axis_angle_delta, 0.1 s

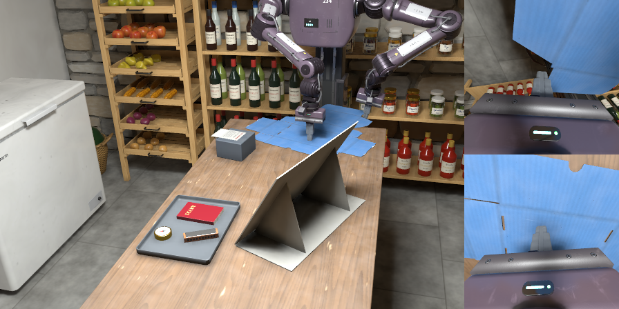R 491 63 856, 0 0 -100, -2 -100 0, 0. L 165 228 840, -25 -18 -95, -2 -98 19, 0. Base. Camera 2254 529 1694, -81 -37 -45, -39 92 -6

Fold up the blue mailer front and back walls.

right position: 0.0 0.0 0.0
left position: -1.1 -2.4 0.0; rotation: -0.45 0.87 -0.19 2.6
base: 0.0 0.0 0.0
